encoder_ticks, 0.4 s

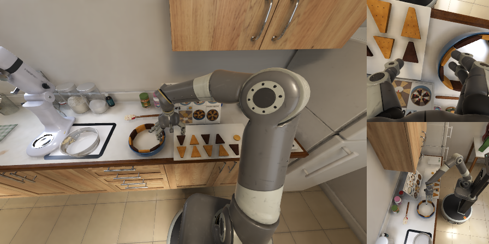R joints 0 27 50 105 -43 69 -69, 455 330 100, 1 0 -100, -34 94 0, 114, tips 0 -73 176, 30 64 178, 0 64 178, -30 121 160. Torso joints 740. Base. Head 11 47. Camera 18 171 695, 67 13 -73, 18 -98 0
2045,2353,2615,3241,1557,2837,1260,114,0,-73,176,30,64,178,0,64,178,-30,121,160,740,0,0,2048,2169,2584

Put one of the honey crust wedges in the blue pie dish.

2107,2240,2576,3378,1687,2746,1542,84,0,-59,176,30,44,178,0,45,178,-30,126,156,740,0,0,2048,2168,2584
